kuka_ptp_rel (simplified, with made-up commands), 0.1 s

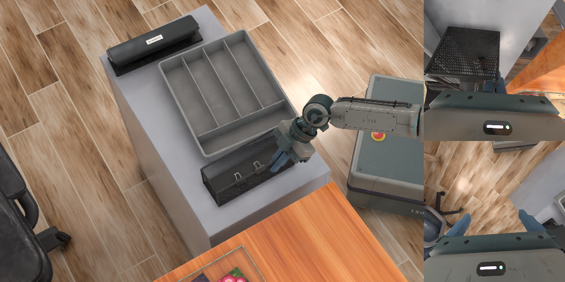R joints 25 0 90 0 -115 0, 600 -239 240, 0 0 -100, 0 100 0, 110. L joints -14 24 94 -11 -55 61, 448 502 62, 45 46 -77, -71 70 0, 3. Torso joints 875. Camera 235 1351 1723, 21 -46 -86, -96 -27 -8

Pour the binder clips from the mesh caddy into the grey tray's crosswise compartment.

L: PTP_REL {A1 -0.20, A2 1.00, A3 2.38, A4 1.08, A5 -2.60, A6 -1.10}
L: GRIP(0.0)
